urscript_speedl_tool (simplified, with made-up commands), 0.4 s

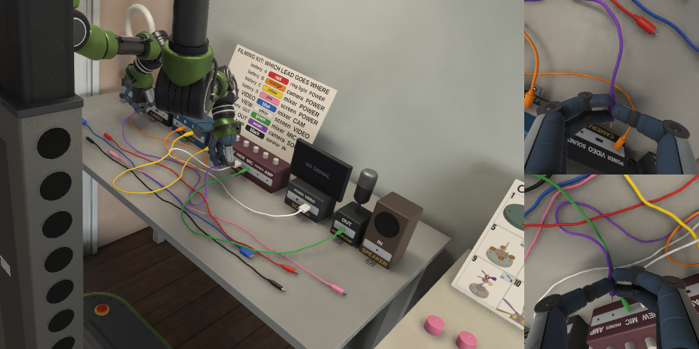R 8 673 1156, 6 100 1, -45 2 89, 0, tips 0 -7 127, 12 9 132, -12 10 131. L -281 679 1434, 4 100 -4, -95 5 30, 0, tips 0 8 127, 12 -9 131, -12 -9 131. Base. Camera 742, 9 50 86, 98 -18 0

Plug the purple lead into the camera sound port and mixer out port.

right: speedl(in_tool([-0.020, 0.128, 0.039, 0.25, 0.07, -0.49]), a=5)
right: rq_move(255)
right: set_thumb([0.000, 0.000, 0.000])
right: set_index([0.000, 0.000, 0.000])
right: set_middle([0.000, 0.000, 0.000])
left: speedl(in_tool([-0.041, -0.034, 0.038, 0.01, 0.00, 0.55]), a=5)
left: rq_move(255)
left: set_thumb([0.000, 0.003, 0.001])
left: set_index([0.000, 0.000, -0.005])
left: set_middle([0.000, 0.000, 0.000])
set_base([0.000, 0.000, 0.000])
